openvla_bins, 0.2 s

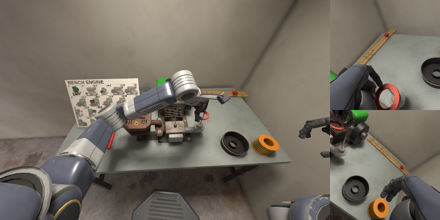R 453 101 330, 1 68 73, -9 -73 68, 44, tips 15 17 124, 23 76 125, 6 76 125, -10 40 66, -22 39 60. L 169 24 500, 19 76 62, -54 61 -58, 30, tips 16 -16 109, 16 -78 108, 7 -45 63, -10 -43 57, -22 -42 52. Base. Head 5 47. Camera 612, 0 -68 -73

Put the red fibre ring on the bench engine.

128 128 128 128 128 128 118 128 128 128 128 128 128 128 128 128 128 128 128 128 128 128 144 117 145 124 125 113 42 128 128 128 128 128 128 128 128 128 128 128 128 128 128 128 128 128 128 128 128
